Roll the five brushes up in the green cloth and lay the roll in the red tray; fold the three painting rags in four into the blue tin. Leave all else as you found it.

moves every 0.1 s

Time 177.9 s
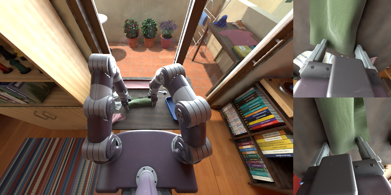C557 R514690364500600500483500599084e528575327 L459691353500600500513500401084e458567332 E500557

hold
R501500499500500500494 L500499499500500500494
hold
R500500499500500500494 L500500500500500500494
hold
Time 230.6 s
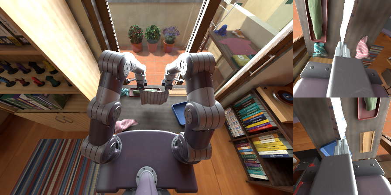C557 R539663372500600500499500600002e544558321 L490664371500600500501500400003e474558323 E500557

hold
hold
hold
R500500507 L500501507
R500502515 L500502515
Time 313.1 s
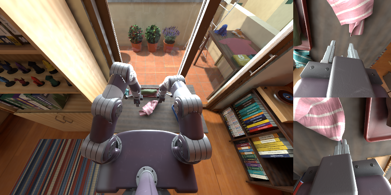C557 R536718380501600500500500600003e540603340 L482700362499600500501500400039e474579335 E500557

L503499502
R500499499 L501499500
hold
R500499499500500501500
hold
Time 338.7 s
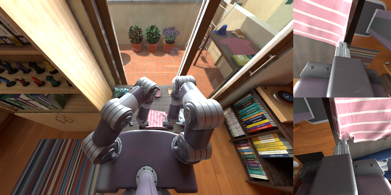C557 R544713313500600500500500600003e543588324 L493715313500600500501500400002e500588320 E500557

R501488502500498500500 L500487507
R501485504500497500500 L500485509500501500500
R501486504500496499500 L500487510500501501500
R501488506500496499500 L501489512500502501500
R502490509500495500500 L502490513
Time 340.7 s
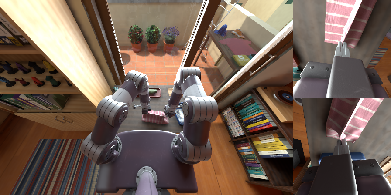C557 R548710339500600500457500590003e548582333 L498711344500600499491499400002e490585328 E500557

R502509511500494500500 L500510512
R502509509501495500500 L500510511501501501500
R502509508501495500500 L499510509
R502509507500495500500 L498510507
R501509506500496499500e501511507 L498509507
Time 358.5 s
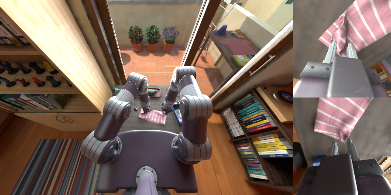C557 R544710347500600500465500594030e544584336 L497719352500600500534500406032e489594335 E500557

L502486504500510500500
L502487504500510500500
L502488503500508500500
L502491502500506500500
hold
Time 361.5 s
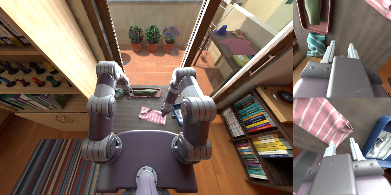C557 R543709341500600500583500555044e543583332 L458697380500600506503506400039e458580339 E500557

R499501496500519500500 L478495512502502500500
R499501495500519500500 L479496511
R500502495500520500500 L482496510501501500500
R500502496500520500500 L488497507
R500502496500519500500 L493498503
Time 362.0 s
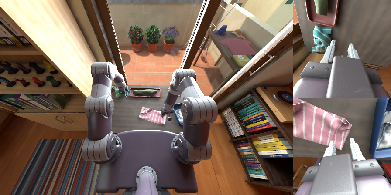C557 R542710339500600500598500522044e543584331 L449696386500600508501508400039e451581340 E500557

R499501496500519500500 L498499501501500501500
R499501495500519500500
R500501496501520500500
R500502495501519500500
R499502496500518500500
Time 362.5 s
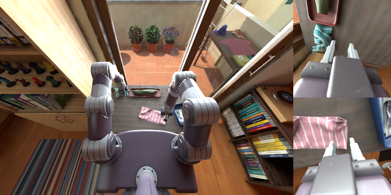C557 R542711338500600500599500487044e543585328 L448695386499600509501509400039e451582340 E500557

R499501496500516500500
R500501497500511500500 L500499499
R500500498500506500500
hold
hold
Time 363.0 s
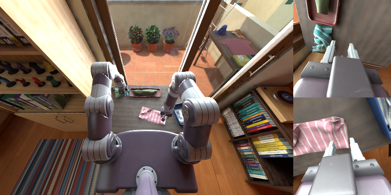C557 R542712337500600500596500473044e543585328 L448695386499600509501509400039e451581340 E500557

hold
hold
hold
R501500499
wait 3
R500504500
R499510502500499501500
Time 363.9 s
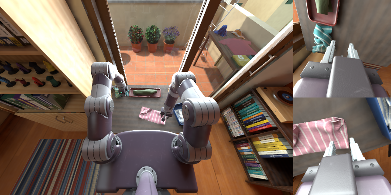C557 R542713337500600500596500473044e543586328 L448695386499600509501509400039e451581340 E500557

R498512503
R498512504501499501500
R498511503501499501500
R499510502
R500509501
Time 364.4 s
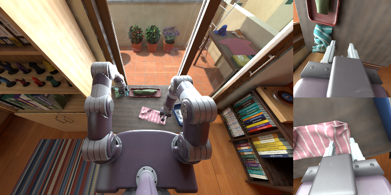C557 R541719339499600500597501475044e543593329 L448695386499600509501509400039e451581340 E500557

R500509501
R500507500
R500506499
R500504499
R500503499
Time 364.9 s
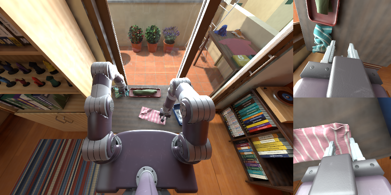C557 R541723340499600500597501475044e543597330 L448695386499600509501509400039e451581340 E500557

R500503499
R500503499
R500502499
R500501499
R500501499
hold
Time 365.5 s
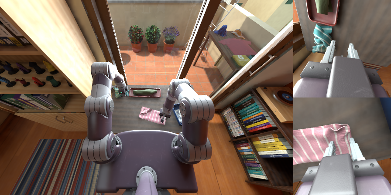C557 R541725340499600500597501475044e543599330 L448695386499600509501509400039e451581340 E500557

hold
hold
R500501499
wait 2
R498501500500499501497
R495501500500499501508
R493501501
R493501501501500500497
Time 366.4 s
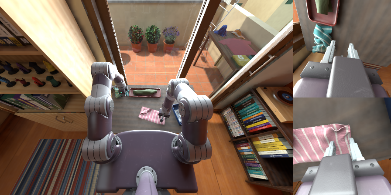C557 R539725340499600500597501476043e541599330 L448695386499600509501509400039e451582340 E500557

R493501501
R493501501
R494501501500500501497
R494501501
R496501501500500501497
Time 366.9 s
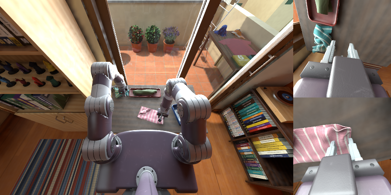C557 R536725341499600500597501476034e538599331 L448695386499600509501509400039e451582340 E500557

hold
R500501499500500500497
hold
R499501499500500501497
hold
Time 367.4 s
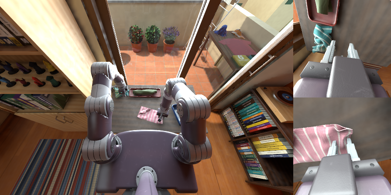C557 R536725341498600500597501476029e538599331 L448695386499600509501509400039e451582340 E500557

R500501499501500500497
hold
R500501499500501500497
hold
R500501499500500501497
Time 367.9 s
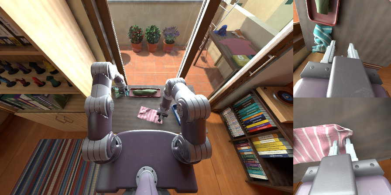C557 R536725341499600500597501475021e538599331 L448695386499600509501509400039e451582340 E500557

hold
R500501499500500500497
hold
R500501499500500500497
hold
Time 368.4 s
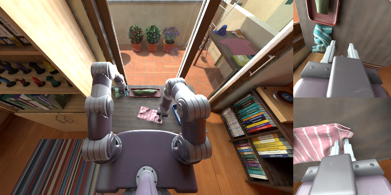C557 R536725341499600500597501475016e538599331 L448695386499600509501509400039e451581340 E500557

R500501500501500500497
R500501500501500500494
R501501499500500500495
R501501499500500501497
R501501499500500501497
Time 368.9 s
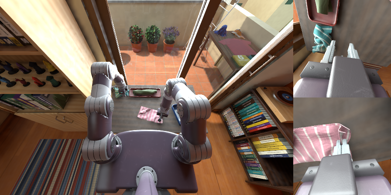C557 R536725341498600500597502475004e538599331 L449695386499600509501509400039e451582340 E500557

R500501499500500500500
hold
hold
R500501498500500500497
hold
hold
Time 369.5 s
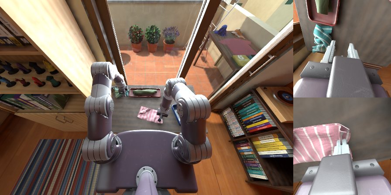C557 R535725341499600500597501476004e538599331 L448695386499600509501509400039e451581340 E500557

R500501499500500500504
hold
Re501503498
Re501503496
Re501503497
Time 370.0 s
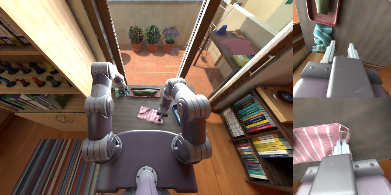C557 R535725341499600500597501476004e538599331 L448695386499600509501509400039e451582340 E500557

Re501503497
R500498499e500499498
R500493499e500495496
R500490498e500492493
R499488498500500499504e499491493
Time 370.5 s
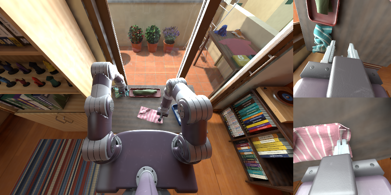C557 R535723341499600500597501476003e538597329 L448696386499600509501509400039e451582339 E500557

R499487499500499499500e497489499 Le500501500
R499486500e497487504 Le499501500
R498483502500498499500e497485502 Le500501500
R496479504500497500500
R495476504500496500500
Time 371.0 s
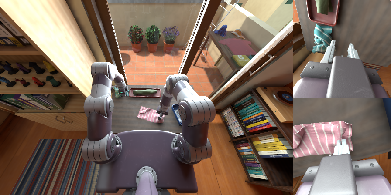C557 R534714342500600500598500479003e537589328 L448696386499600509501509400039e451582339 E500557

R495474504500496500500
R495473505500496500500
R495474506499496500500
R495474506499495500500
R495474506500495500500
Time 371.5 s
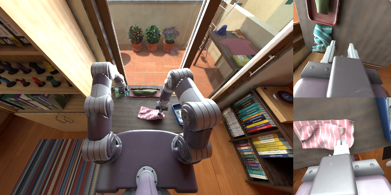C557 R531701345500600500599500486003e536577324 L448696386499600509501509400039e451582340 E500557

R496474505500496500500
R497473505500496500500
R501474504500495500500
R505474504500494500500
R509473504499494500500
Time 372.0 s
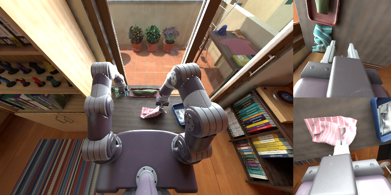C557 R531687348500600501600500495003e538567319 L449696386499600509501509400039e451582340 E500557

R510473505499494500500
R511473504500494500500
R511473504500494500500
R511473504500494499500
R510474504500494499500
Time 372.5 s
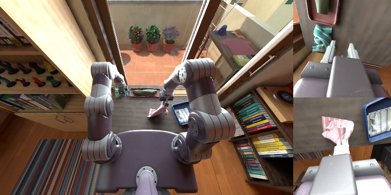C557 R536673350500600500600500506003e542557313 L448696386499600509501509400039e451582340 E500557

R510473505500495500500
R510473505500495500500
R510475504500494500500
R509477503500495500500
R507484502499496500500
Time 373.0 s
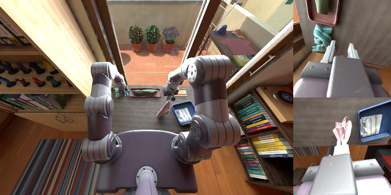C557 R542660353500600500599500516003e546551307 L448696386499600509501509400039e451582340 E500557

R504490501
R502495500
hold
hold
hold
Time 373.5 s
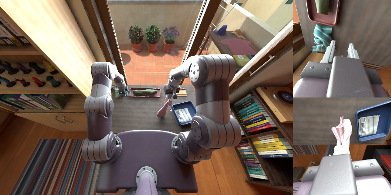C557 R543657354500600500598500518003e546550306 L448696386499600509501509400039e451582340 E500557

hold
hold
hold
hold
hold
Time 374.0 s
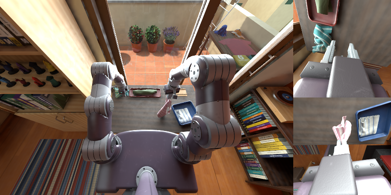C557 R543657354500600500598500518003e546550306 L448696386499600509501509400039e451582340 E500557

hold
hold
hold
hold
hold
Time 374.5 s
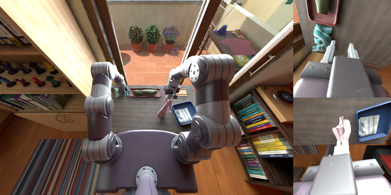C557 R543657354500600500598500518003e546550306 L448696386499600509501509400039e451582340 E500557

hold
hold
hold
hold
hold
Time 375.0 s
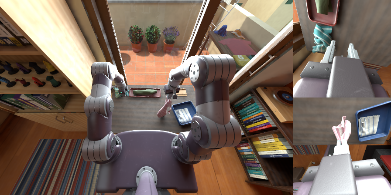C557 R543657354500600500598500518003e546550306 L448696386499600509501509400039e451582340 E500557

hold
hold
hold
hold
hold
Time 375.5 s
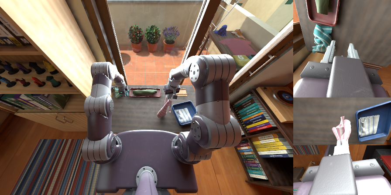C557 R543657354500600500598500518003e546550306 L448696386499600509501509400039e451582340 E500557

hold
hold
hold
hold
hold
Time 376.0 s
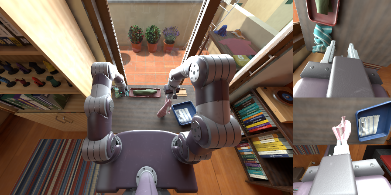C557 R543657354500600500598500518003e546550306 L448696386499600509501509400039e451582340 E500557

hold
hold
hold
hold
hold
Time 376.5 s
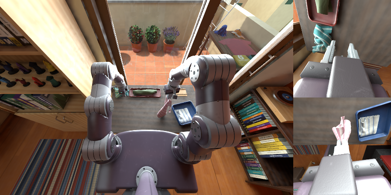C557 R543657354500600500598500518003e546550306 L448696386499600509501509400039e451582340 E500557

hold
hold
hold
hold
hold
hold
